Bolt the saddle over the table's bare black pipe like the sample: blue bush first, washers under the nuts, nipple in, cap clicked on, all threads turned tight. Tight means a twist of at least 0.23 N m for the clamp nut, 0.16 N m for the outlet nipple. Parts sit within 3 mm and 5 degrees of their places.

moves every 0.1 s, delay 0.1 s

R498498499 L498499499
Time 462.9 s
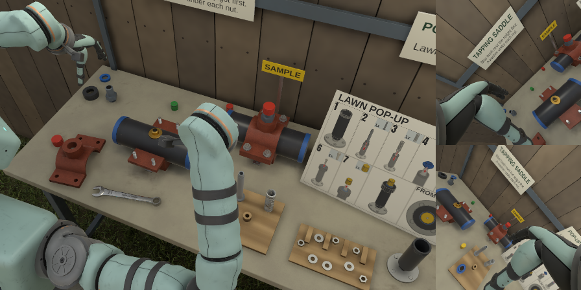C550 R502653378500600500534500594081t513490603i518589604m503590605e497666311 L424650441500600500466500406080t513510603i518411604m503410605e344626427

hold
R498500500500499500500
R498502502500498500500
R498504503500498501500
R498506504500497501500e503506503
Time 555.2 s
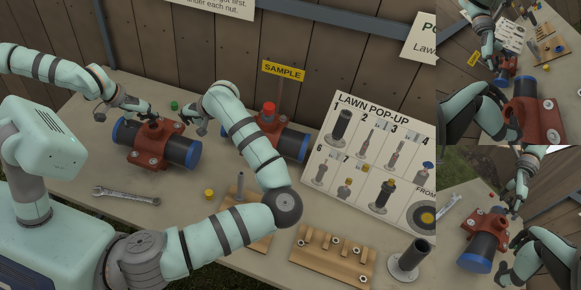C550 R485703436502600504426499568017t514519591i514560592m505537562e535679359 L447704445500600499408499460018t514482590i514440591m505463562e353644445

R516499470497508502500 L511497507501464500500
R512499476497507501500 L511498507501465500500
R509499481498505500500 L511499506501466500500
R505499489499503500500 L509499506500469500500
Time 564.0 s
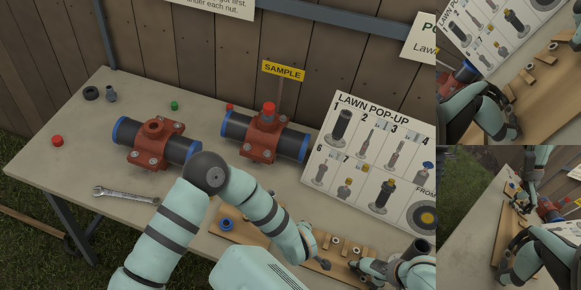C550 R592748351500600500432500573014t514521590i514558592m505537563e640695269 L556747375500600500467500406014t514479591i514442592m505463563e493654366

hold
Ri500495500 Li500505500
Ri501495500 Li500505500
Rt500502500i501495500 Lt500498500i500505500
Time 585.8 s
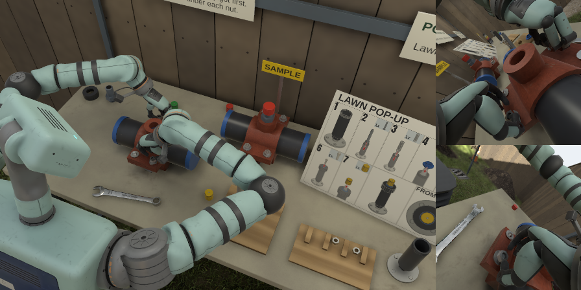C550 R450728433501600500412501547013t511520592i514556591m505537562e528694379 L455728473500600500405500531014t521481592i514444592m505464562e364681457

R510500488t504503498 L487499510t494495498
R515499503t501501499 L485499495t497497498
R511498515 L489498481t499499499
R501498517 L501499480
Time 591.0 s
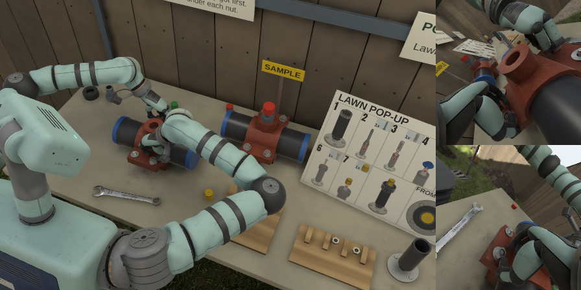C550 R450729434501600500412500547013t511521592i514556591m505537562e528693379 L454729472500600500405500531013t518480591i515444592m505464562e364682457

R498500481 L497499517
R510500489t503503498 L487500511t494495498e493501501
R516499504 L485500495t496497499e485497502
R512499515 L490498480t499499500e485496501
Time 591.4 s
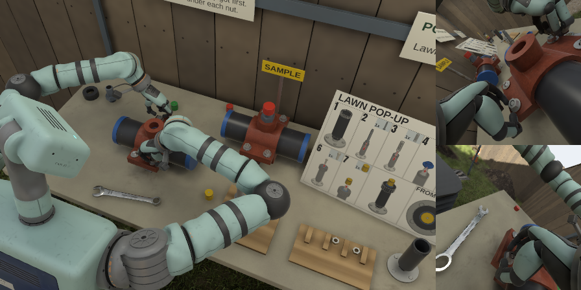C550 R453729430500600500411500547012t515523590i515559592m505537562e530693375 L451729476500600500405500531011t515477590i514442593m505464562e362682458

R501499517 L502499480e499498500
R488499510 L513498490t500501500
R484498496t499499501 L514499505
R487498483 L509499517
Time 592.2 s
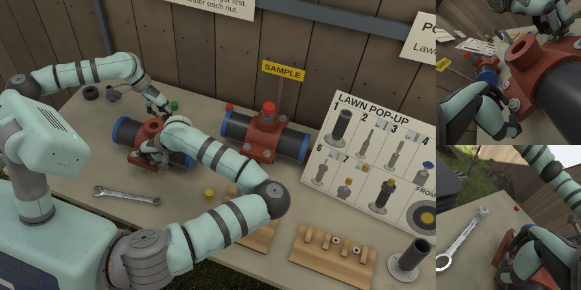C550 R452729429500600500412500547011t514523591i515557592m505537562e530693375 L451729477500600500405500531010t515477590i514444592m505464562e364683458

R501499517 L502499480
R488499510 L513499490
R484499496t499500500 L515498505
R487498483 L509498517
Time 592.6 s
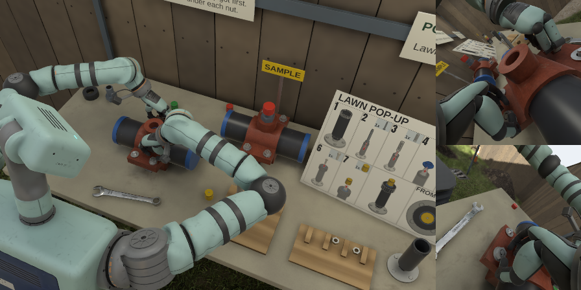C550 R451729434501600500412500547012t511521591i514556592m505537562e528693379 L454729472500600500405500531013t519479592i515444592m505464562e364683458

R497499481t503502500 L497499517e507502499
R509500488t504503499 L487500510t494495497
R516500503 L485500494t498497498
R512499515t501500500 L490498480t500499500
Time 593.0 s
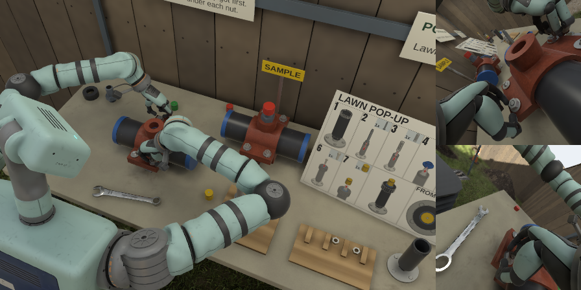C550 R453729430500600500411500547012t515523591i515559592m505537562e530693375 L451729476500600500405500531011t514477590i514441593m505464562e362682458

R501499518 L502498481
R488499511 L513498490
R484499496t499500500 L515499505t500501500
R487498482 L509499517
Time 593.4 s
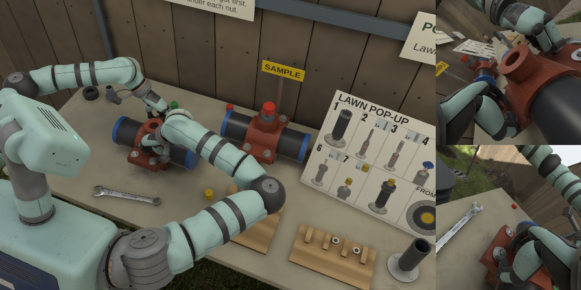C550 R451729435500600500412500547012t513522591i514556592m505537562e528693379 L454729472500600500405500531011t516478591i515444592m505464562e363682458

R498499480t505502499 L496499517
R508500486t510503498 L485500512t489496498
R515500504t504501499 L485501497t491496498
R512499516t501500500 L490499482t498499499e486495501
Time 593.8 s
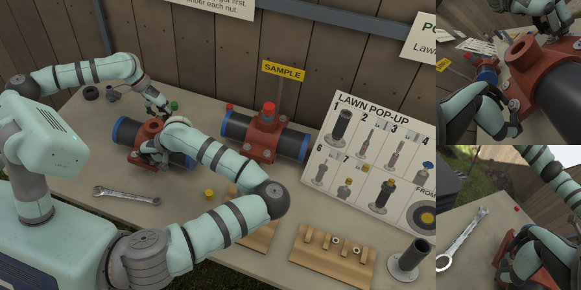C550 R453730430500600500411500546012t515523590i515559592m505537562e530693375 L451729476500600500405500531012t514477590i514441593m505464562e362683458

R502499518t499500500 L501499480e499495500
R488498510 L513498489
R483498495 L515498504t501500501
R487499483 L508499517
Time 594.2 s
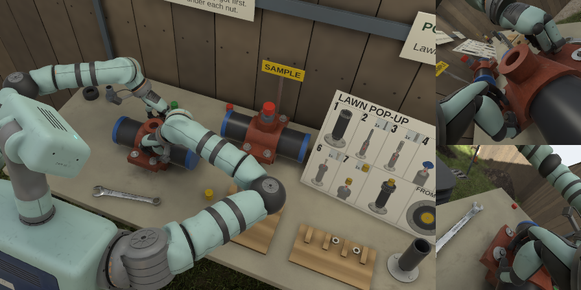C550 R451729435500600500412500547012t513522591i514556592m505537562e528693379 L454729472500600500405500531012t516478591i515444592m505464562e363682458

R498500481 L497500517t495497499
R509500487t508504498 L487500511
R515499503t503502499 L485500496t494496498
R512498515t501500500 L489498481t499499499
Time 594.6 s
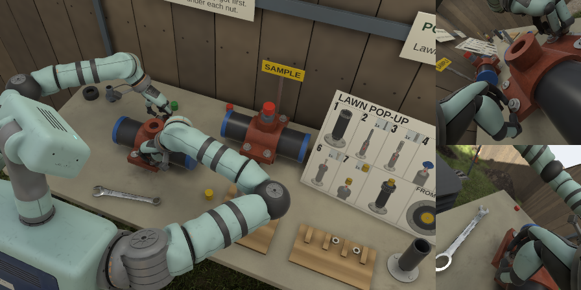C550 R453730430500600500411500547012t515523590i514559593m505537562e530693375 L451730476500600500405500531011t514477590i514442593m505464562e362683458

R501499517t499500500 L501499480
R488499510 L513499489t501501500
R484499496 L515498505
R487498483 L509498517
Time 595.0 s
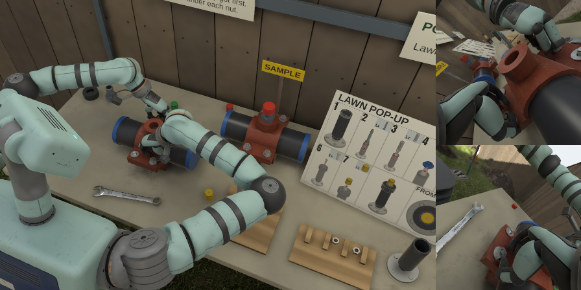C550 R450730434501600500412501547013t511521591i514556592m505537562e528693379 L454730472500600500405500531013t518480591i515444592m505464562e364683458

R498499480 L497499517t496497499e507502499
R509499486t508504498 L487499510t494495498
R515499503t503502499 L485499495t496496499
R512499516t501501500 L489499481t499499500
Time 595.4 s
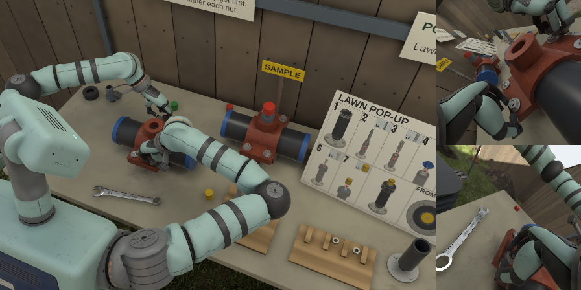C550 R453730430500600500411500547012t515523590i514559593m505537562e530692375 L451730476500600500405500531012t515477590i514442593m505464562e362683458

R501499518 L502499481t499500500
R488499510t499500500 L513498490
R484499496 L515498505
R487498484 L509498515
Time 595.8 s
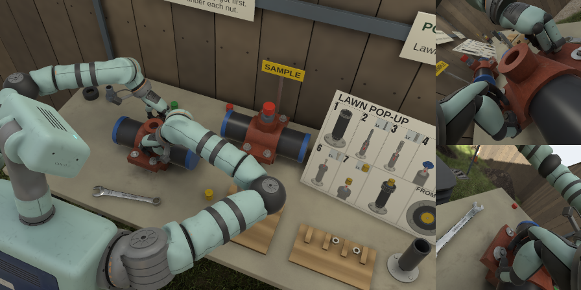C550 R451730434501600500412501547013t511521591i514556592m505537562e528693379 L454730473500600500405500531014t518480592i515444592m505464562e364683457

R496499488 L499499509
R505499497t508504498 L492499499t492494498
R507499503 L493499497t493494497
R503499501t501501500 L497499498t496495498
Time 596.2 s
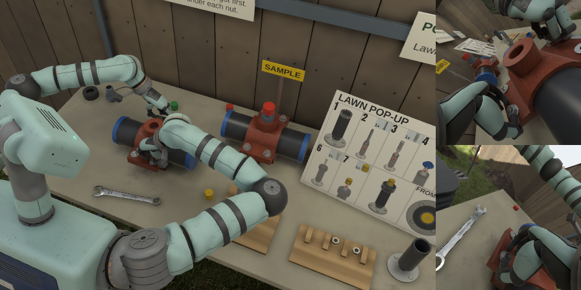C550 R451730432500600500412500547010t515523590i514556592m505537562e529693377 L453730474500600500405500531011t514478591i515444592m505464562e363683458

Lt497496498
Rt499500500
Lt500498499
hold
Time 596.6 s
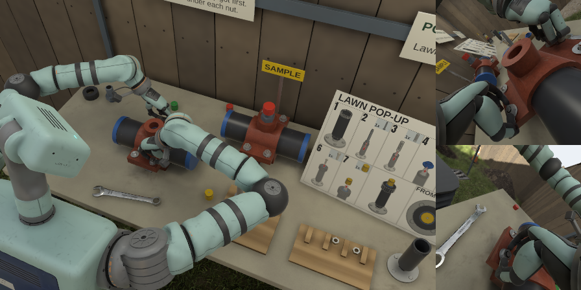C550 R451730432500600500412500547010t515523590i514556592m505537562e529693377 L453730474500600500405500531008t512475589i515444592m505464562e363683458

Lt502499500
Lt502500500
R500498499500502500500t500497500i500503500 L499498499500498500500t502503501i499497500
R500498499500512500500 L500498499500490500500t502503501
R499498499500521500500 L500498500500482500500t502504501i500498500e494488500
R499498499500516500500 L499498500500479500500
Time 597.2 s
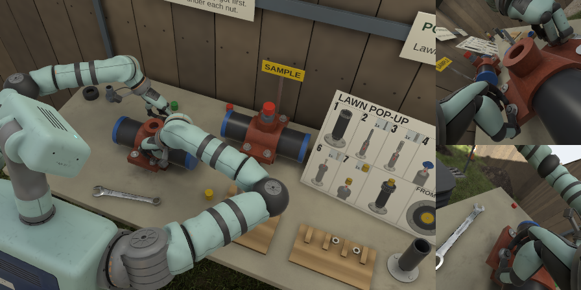C550 R452730432500600500418500557014t515521590i514558592m505537562e530691376 L453730474500600500402500521012t514478590i514442592m505464562e361680458

L498498500500478500500
L499499499500477500500
L499499499501477500500
L499498499501477500500
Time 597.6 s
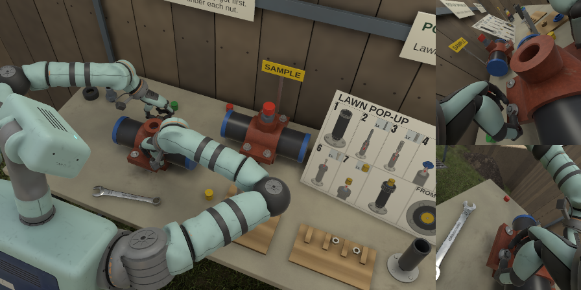C550 R452730432500600500424500565014t515521590i514559592m505537562e530690376 L453730475500600500400500491014t515480591i514442592m505464562e359674457

L499498499500479499500
L499498499500487499500
hold
hold
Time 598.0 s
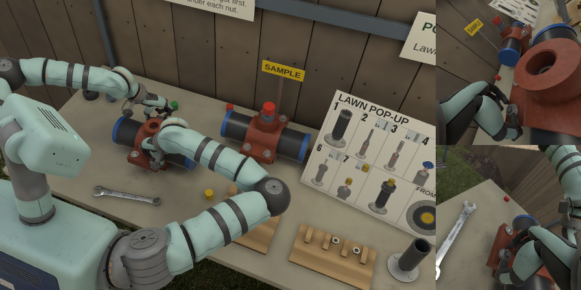C550 R452729432500600500424500565014t515521590i514559592m505537562e530690376 L452729475501600501407501464014t515480591i514442592m505464562e359667455

hold
Rt500505500i500495500 Lt500495500i500505500
hold
Ri501495500 Li501505500
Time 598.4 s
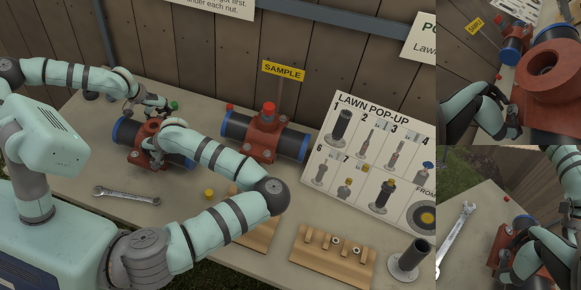C550 R452730432500600500424500565010t515524590i514555592m505537562e530690376 L452730475501600500407501463010t515477591i514445592m505464562e359667455

Ri501495500 Lt500497500i501505500
Ri501495500 Lt500503500i501505500
Rt500501499i501496498 Li500505500
Rt501511494i502487492m500500498 Lt500492496i501508495m500500499
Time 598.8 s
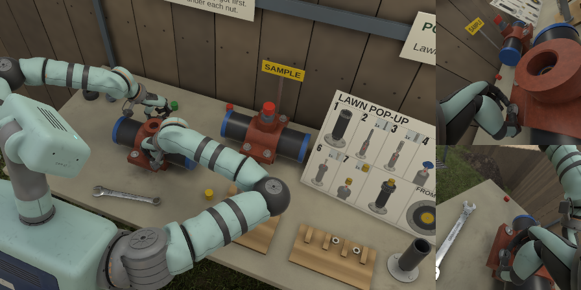C550 R452729432500600500424500565007t515525590i515552592m505537562e530690376 L452729475501600500407501463008t515477591i515449592m505464562e359667455

Rt502520488i504480485m500500497 Lt502481491i504516489m500500497
Rt503523486i505479484 Lt503475485i505521482
Rt503524485i505477483m500500497 Lt503477486m500500497
R500499499501504500500 L499499499500504500500t503475485i506524481m500500497
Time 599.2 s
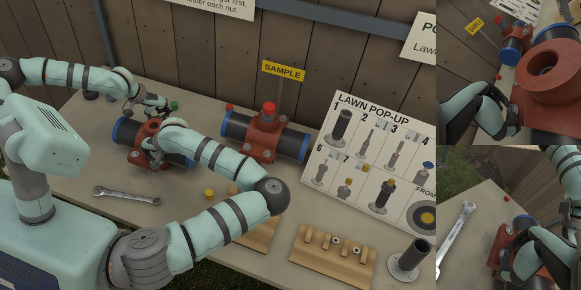C550 R452730432500600500424500565006t514526590i515552592m505537559e530690376 L452730475501600500407501464005t515475590i515450592m505464559e359667455

R500499499501511500500m500500497 L499499499500511500500
R500499499500516500500t504524484 L500499499500516500500m500500497
R500499499500518501500 L500499499500517500500
R500499499500518501500i505477482m500500498 L500499498500518500500
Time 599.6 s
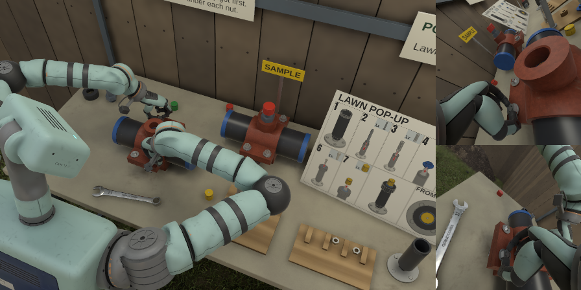C550 R452729432500600500440500580005t512527590i516551592m505537556e530688376 L452729475500600500401500483005t517474591i515450593m505463556e358672457

R500499499500517500500 L500500498500518500500i506524479m500500498
R500499499500516500500 L501500498500516500500
R501499499500514500500m500500498 L500500498500514500500
R501499499500512500500 L500500498500513500500t500476483m500499499e507508500
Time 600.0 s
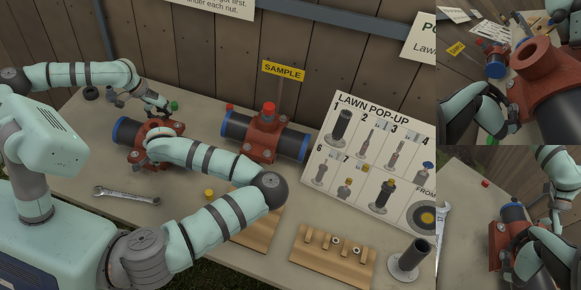C550 R451729432500600500458500591005t511527590i515551592m505537555e529687378 L452729475500600500400500505005t517474591i515449593m505463554e359677457

R501499499500511500500 L500500498501511500500
R501499499500509500500 L500500498501509500500
R501499499500509500500 L500500498500509500500
R501499499500509500500t508524483m500501499 L500500498500509500500
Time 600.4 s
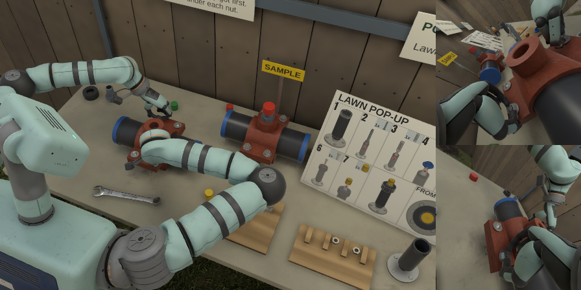C550 R451729432500600500474500597005t511527590i515551592m505537553e527685380 L453729475500600500402500522005t518474591i515449593m505463553e362680457

R501499499500509500500 L500500498500509500500
R501499499500507500500 L500500498500508500500
R501499499500504500500
hold
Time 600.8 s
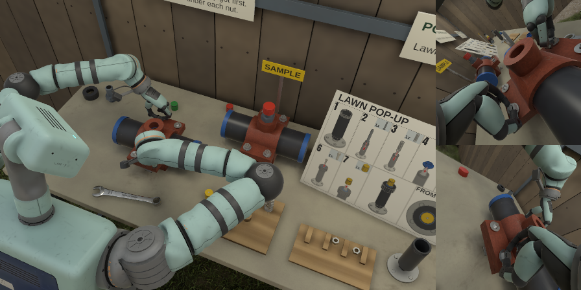C550 R451729432500600500483500599005t510527590i515551592m505538552e526684382 L453729475501600500405501531005t518474591i515449593m505463553e364682457

hold
Rt508519489i504481488 Lt499481489i505520485
Rt503507497i501493497 Lt499493497i502508496
Rt500499500i500501500 Lt500501500i500499500
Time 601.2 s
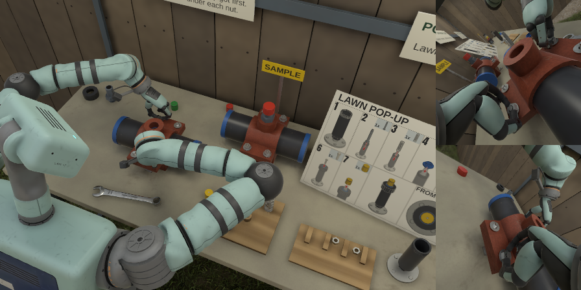C550 R451729432500600500483500599005t511527591i515551592m505538552e526684382 L453729475501600500405501531005t518474591i515449593m505463553e364682457

Rt499498500 L500500498
Rt499498500i500502500 Lt500502500i499498500
Rt500497500i500503500 Lt500503500i499497500
Rt500495500i499506500m500500502 Lt499505500i499494500m500500501
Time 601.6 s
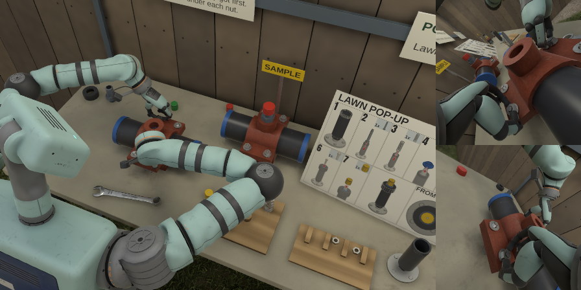C550 R452730432500600500484500599009t510524591i515554592m505538552e526684382 L453730475501600500405501532009t518477591i515447593m505463553e364682457

Rt502495500m500499505 Lt497506500i499493499m500501505
Rt502497500i499503499 Lt497502500m500501506
Rt503499500m500500505 Li500499499m500501506
Rm500500505 Lt498498499m500500504
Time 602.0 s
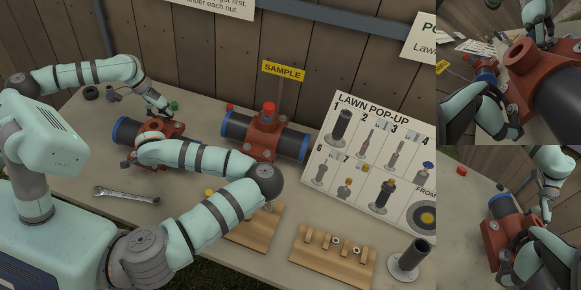C550 R452730432500600500484500599015t513520591i514558591m505537557e526684382 L453730475501600500405501532015t515481591i514441592m505464559e364682457

Rt501501500 Lm500500503
Rm500499503 Lt499499500
hold
Rm500500501
hold
Ri499501501
R500499499500498500500 L499498499500498500500
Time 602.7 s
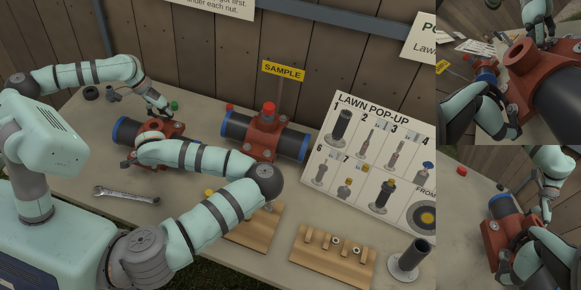C550 R452730432500600500484500599014t514521591i514558591m505537562e526684382 L453730475501600500405501532014t514479591i514442592m505464562e364682457

R500499499500488500500 L499498499500491500500
R500499500500477499500i499501500e509514488 L499499499500483500500
R500499500500472499500i500500499 L499499498500479500500
R499499499500471500500 L499498499500480500500
